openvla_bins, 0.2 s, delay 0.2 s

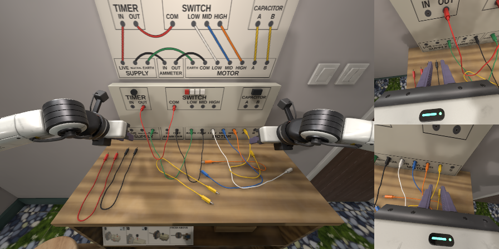R 291 70 523, 0 25 97, 100 1 0, 27. L -244 53 501, -1 26 97, 100 0 1, 27. Base. Head 1 35. Camera 1323, 0 -82 -57

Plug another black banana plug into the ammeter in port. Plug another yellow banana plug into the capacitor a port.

134 136 134 128 128 128 54 126 137 137 128 128 128 54 128 128 128 128 128
